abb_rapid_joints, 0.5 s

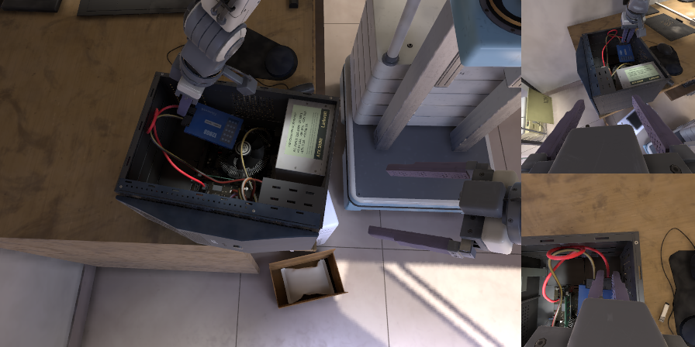R joints 77 51 97 -43 12 70, 368 -736 128, -5 -41 -91, -96 27 -6, 13. L joints -48 55 69 64 48 -103, 588 -400 266, -25 -73 -64, -95 32 0, 80. Torso joints 816. Camera 721 -540 728, -34 -6 -94, -5 100 -5
T_ROB_R: MoveAbsJ [77.4,50.6,97.2,-43.2,12.1,69.8], vmax, fine, tool0;
T_ROB_R: g_MoveTo 12.9;
T_ROB_L: MoveAbsJ [-48.0,54.8,69.3,64.5,48.1,-103.4], vmax, fine, tool0;
T_ROB_L: g_MoveTo 80.0;
Set_torso [815.9];

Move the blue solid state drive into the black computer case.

T_ROB_R: MoveAbsJ [72.7,60.1,76.4,-31.7,40.4,75.8], vmax, fine, tool0;
T_ROB_R: g_MoveTo 0.0;
